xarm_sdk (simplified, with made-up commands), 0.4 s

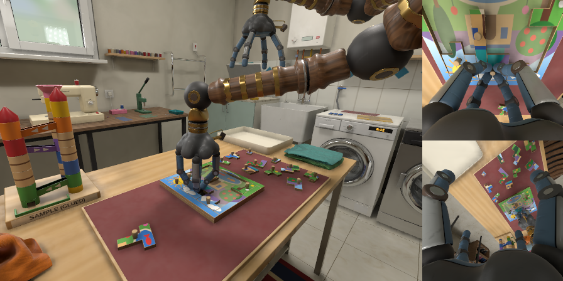R 599 -399 440, 0 0 -100, 0 100 0, 195, tips 0 -110 179, 109 0 179, 0 109 179, -109 0 179. L 612 -15 50, 0 0 -100, -85 -53 0, 12, tips 0 16 178, 15 0 179, 0 -15 179, -16 0 179. Camera 261 460 388, 51 -80 -30, -84 -54 3
right.set_servo_cartesian([599.5, -399.1, 439.9, -179.9, 0.2, 180.0])
right.set_gripper_position(850)
right.move_thumb(0.0, -109.6, 178.9)
right.move_index(109.4, 0.0, 179.0)
right.move_middle(0.0, 109.4, 179.0)
right.move_ring(-109.4, 0.0, 179.0)
left.set_servo_cartesian([612.0, -15.2, 50.5, -179.8, 0.2, -58.0])
left.set_gripper_position(51)
left.move_thumb(0.0, 16.0, 178.3)
left.move_index(15.4, 0.2, 179.1)
left.move_middle(-0.3, -15.4, 179.1)
left.move_ring(-15.9, 0.3, 178.7)

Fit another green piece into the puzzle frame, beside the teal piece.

right.set_servo_cartesian([599.5, -399.1, 439.9, -179.9, 0.1, 180.0])
left.set_servo_cartesian([612.4, -13.6, 65.2, -180.2, -0.1, -58.5])
left.set_gripper_position(95)
left.move_thumb(0.0, 20.1, 178.7)
left.move_index(21.4, 0.2, 179.1)
left.move_middle(-0.3, -21.4, 179.1)
left.move_ring(-20.9, 0.3, 178.7)
